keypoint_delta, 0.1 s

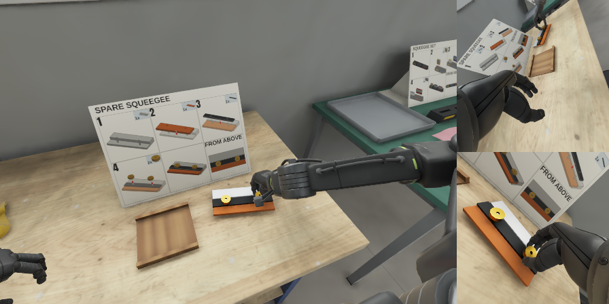R 92 504 352, 0 100 0, -35 0 94, 19, tips 14 24 104, 20 55 105, 5 56 105, -8 36 47, -18 35 43. L -353 412 97, 0 100 0, -57 0 -82, 34, tips 12 -16 104, 20 -62 105, 5 -62 105, -8 -34 56, -18 -33 50. Base. Head -20 43. Camera 1423, 0 68 73, 100 0 0

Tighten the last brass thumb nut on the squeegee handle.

R498500499485499514516499490t502518494i498492497m500490496r500499501l500500500 L500500500497500497502500504t500500500i500501500m500500500r500500500l499500499 B500500500
